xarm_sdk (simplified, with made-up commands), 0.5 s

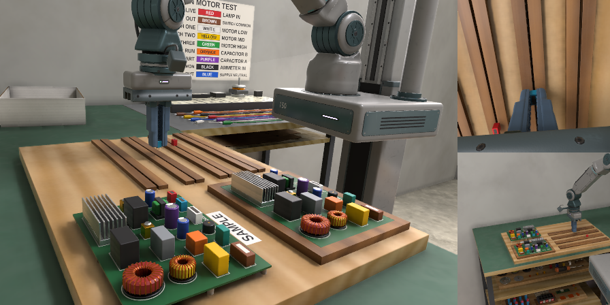R 609 164 59, 0 0 -100, 99 14 0, 7. Camera 784 785 216, -45 -86 -26, -89 45 6
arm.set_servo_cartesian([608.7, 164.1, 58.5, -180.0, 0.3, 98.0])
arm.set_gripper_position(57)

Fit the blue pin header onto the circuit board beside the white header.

arm.set_servo_cartesian([557.0, 233.3, 91.5, -179.9, 0.3, 98.0])
arm.set_gripper_position(2)
